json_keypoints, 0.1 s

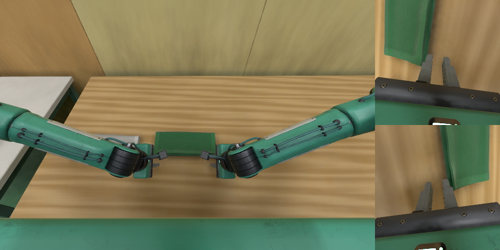R 415 -103 837, 41 25 -88, 91 0 42, 19. L 417 123 836, 41 -26 -88, -91 0 -43, 19. Base. Head 0 52. Camera 130 0 1435, 61 0 -79, 0 -100 0
{"right": {"points": [365.2, -133.2, 942.5, 396.9, -103.0, 829.1, 432.5, -103.2, 845.8]}, "left": {"points": [367.3, 153.6, 941.4, 399.1, 123.0, 828.1, 434.1, 123.0, 844.6]}, "base": [0.0, 0.0, 0.000], "head": [-0.001, 0.907]}

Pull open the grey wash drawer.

{"right": {"points": [364.5, -133.1, 954.2, 393.1, -102.9, 839.9, 429.1, -103.1, 855.6]}, "left": {"points": [366.6, 153.7, 953.0, 395.3, 123.1, 838.9, 430.7, 123.1, 854.4]}, "base": [0.0, -0.1, 0.000], "head": [-0.003, 0.907]}
